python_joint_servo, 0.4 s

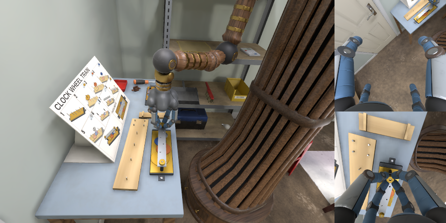R joints 16 3 -38 101 2 -103 -105, 520 -73 76, -1 0 -100, -61 79 1, 17, tips 0 -18 179, 18 0 179, 0 19 179, -19 0 179. L joints 101 50 -46 132 83 -115 86, 427 566 582, 49 -16 -86, -27 -96 2, 195, tips 0 110 179, 110 0 179, 0 -110 179, -110 0 179. Torso joints 575. Camera 720 447 575, -31 -73 -61, -94 35 6
right.servo_j([0.280, 0.047, -0.663, 1.759, 0.038, -1.799, -1.835])
right.gripper.move(0.017)
right.move_thumb(0.000, -0.018, 0.179)
right.move_index(0.018, 0.000, 0.179)
right.move_middle(0.000, 0.019, 0.179)
right.move_ring(-0.019, 0.000, 0.179)
left.servo_j([1.757, 0.880, -0.800, 2.307, 1.456, -2.004, 1.509])
left.gripper.move(0.195)
left.move_thumb(0.000, 0.110, 0.179)
left.move_index(0.110, 0.000, 0.179)
left.move_middle(0.000, -0.110, 0.179)
left.move_ring(-0.110, 0.000, 0.179)
torso.move(0.575)

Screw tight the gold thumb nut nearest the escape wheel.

right.servo_j([0.241, 0.045, -0.623, 1.760, 0.031, -1.798, -1.093])
right.gripper.move(0.002)
right.move_thumb(0.000, -0.010, 0.175)
right.move_index(0.006, 0.000, 0.173)
right.move_middle(0.000, 0.006, 0.172)
right.move_ring(-0.007, -0.001, 0.173)
